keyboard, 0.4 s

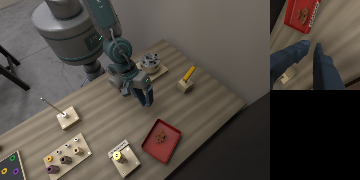R 3 534 254, 32 90 -31, -79 43 43, 14. Base. Camera 621, -6 86 50, 100 7 0

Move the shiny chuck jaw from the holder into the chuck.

> a19 f1 w47 i15 e8 l11
